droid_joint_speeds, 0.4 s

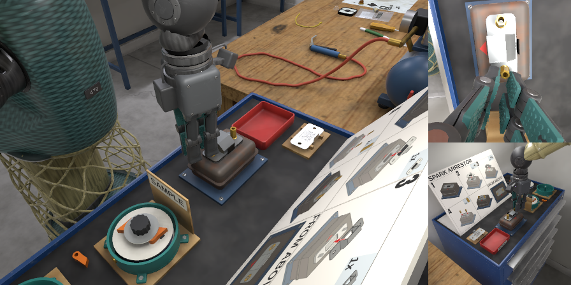R joints 163 5 6 107 -7 -56 134, 679 -200 91, 1 0 -100, 82 -57 0, 12. Torso joints 483. Camera 894 -517 438, -38 64 -67, 88 47 -5

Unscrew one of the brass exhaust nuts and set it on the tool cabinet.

[-0.09, 0.35, 0.29, -0.06, -0.49, -0.08, -1.03, 1.00, 0.000]
